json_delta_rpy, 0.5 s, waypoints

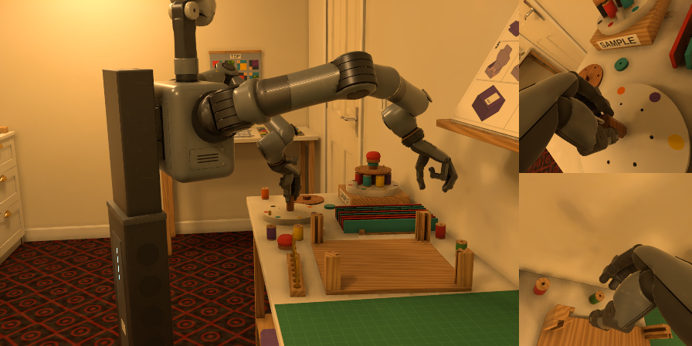R 658 -296 184, 0 0 -100, 70 -71 0, 44, tips 16 17 124, 26 77 125, 6 77 125, -13 40 67. L 454 159 70, -1 1 -100, -85 -52 1, 17, tips 17 -29 123, 25 -62 124, 6 -62 123, -14 -42 57. Base. Camera -427 -1402 560, 43 88 -22, 90 -44 -2

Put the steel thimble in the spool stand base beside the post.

{"right": {"position": {"x": 0.5, "y": 0.5, "z": -0.2}, "rotation": {"roll": -0.1, "pitch": 0.0, "yaw": 0.0}, "thumb": {"thumb_x": 0.1, "thumb_y": -0.2, "thumb_z": 0.0}, "index": {"index_x": 0.5, "index_y": 0.5, "index_z": 0.2}, "middle": {"middle_x": 0.0, "middle_y": 0.2, "middle_z": 0.4}, "ring": {"ring_x": 0.0, "ring_y": 0.0, "ring_z": -0.7}}, "left": {"position": {"x": -0.6, "y": 0.7, "z": -0.1}, "rotation": {"roll": -0.5, "pitch": -0.2, "yaw": -56.7}, "grip": 0.02, "thumb": {"thumb_x": 3.9, "thumb_y": -34.9, "thumb_z": -15.0}, "index": {"index_x": -1.0, "index_y": 16.9, "index_z": -6.4}, "middle": {"middle_x": 0.0, "middle_y": 14.0, "middle_z": -6.0}, "ring": {"ring_x": 0.2, "ring_y": 0.8, "ring_z": 0.4}}}
